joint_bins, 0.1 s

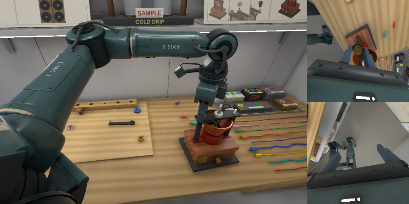R joints -3 117 35 124 -50 98 -134, 290 -298 1080, 0 0 -100, 0 -100 0, 110. L joints 106 32 -97 94 -76 90 158, 476 123 961, 0 0 -100, 99 12 0, 34. Torso joints 311. Base. Head 35 35. Camera 102 50 1256, 67 46 -58, 57 -82 0

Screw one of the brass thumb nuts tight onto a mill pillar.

128 128 128 128 128 128 128 255 128 128 128 128 128 128 128 79 128 128 128 128 128 128
